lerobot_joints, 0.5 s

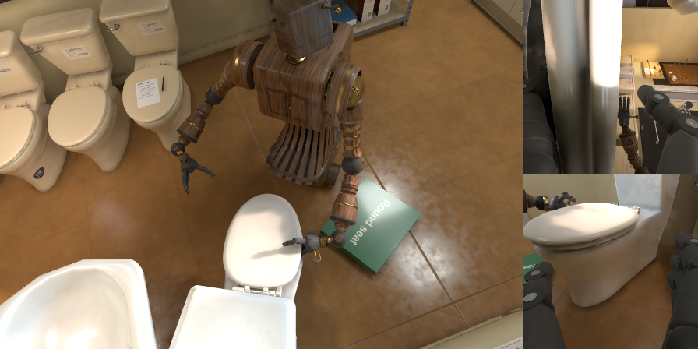R joints -4 39 72 133 -71 -19, 512 -348 490, 52 85 -7, 86 -51 3, 126, tips 0 -75 145, 23 74 147, 0 74 147, -23 74 147. L joints 16 15 56 107 -67 70, 632 187 444, 52 -85 -8, -1 -10 99, 61, tips 0 39 145, 23 -41 147, 0 -40 147, -23 -37 147. Torso joints 402. Camera 1054 462 2027, -39 -30 -87, -43 90 -12
{"right_j1.pos": -3.5, "right_j2.pos": 38.8, "right_j3.pos": 71.6, "right_j4.pos": 133.0, "right_j5.pos": -70.5, "right_j6.pos": -19.0, "right_grip.pos": 100, "right_thumb_x.pos": 0.0, "right_thumb_y.pos": -75.3, "right_thumb_z.pos": 145.1, "right_index_x.pos": 23.0, "right_index_y.pos": 73.6, "right_index_z.pos": 146.7, "right_middle_x.pos": 0.0, "right_middle_y.pos": 73.6, "right_middle_z.pos": 146.7, "right_ring_x.pos": -23.0, "right_ring_y.pos": 73.6, "right_ring_z.pos": 146.7, "left_j1.pos": 16.0, "left_j2.pos": 15.0, "left_j3.pos": 56.4, "left_j4.pos": 107.2, "left_j5.pos": -66.6, "left_j6.pos": 70.1, "left_grip.pos": 49, "left_thumb_x.pos": 0.0, "left_thumb_y.pos": 39.2, "left_thumb_z.pos": 144.9, "left_index_x.pos": 23.0, "left_index_y.pos": -41.0, "left_index_z.pos": 146.8, "left_middle_x.pos": 0.0, "left_middle_y.pos": -39.8, "left_middle_z.pos": 146.7, "left_ring_x.pos": -23.0, "left_ring_y.pos": -37.5, "left_ring_z.pos": 147.2, "t1.pos": 401.7}

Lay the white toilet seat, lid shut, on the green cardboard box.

{"right_j1.pos": -3.7, "right_j2.pos": 38.8, "right_j3.pos": 71.7, "right_j4.pos": 133.2, "right_j5.pos": -70.5, "right_j6.pos": -19.2, "right_grip.pos": 100, "right_thumb_x.pos": 0.0, "right_thumb_y.pos": -75.3, "right_thumb_z.pos": 145.1, "right_index_x.pos": 23.0, "right_index_y.pos": 73.6, "right_index_z.pos": 146.8, "right_middle_x.pos": 0.0, "right_middle_y.pos": 73.6, "right_middle_z.pos": 146.8, "right_ring_x.pos": -23.0, "right_ring_y.pos": 73.6, "right_ring_z.pos": 146.8, "left_j1.pos": 14.1, "left_j2.pos": 15.7, "left_j3.pos": 63.5, "left_j4.pos": 103.8, "left_j5.pos": -64.9, "left_j6.pos": 73.9, "left_grip.pos": 37, "left_thumb_x.pos": 0.0, "left_thumb_y.pos": 40.0, "left_thumb_z.pos": 145.0, "left_index_x.pos": 23.0, "left_index_y.pos": -30.1, "left_index_z.pos": 145.9, "left_middle_x.pos": 0.0, "left_middle_y.pos": -30.9, "left_middle_z.pos": 145.7, "left_ring_x.pos": -23.0, "left_ring_y.pos": -33.5, "left_ring_z.pos": 146.2, "t1.pos": 402.2}
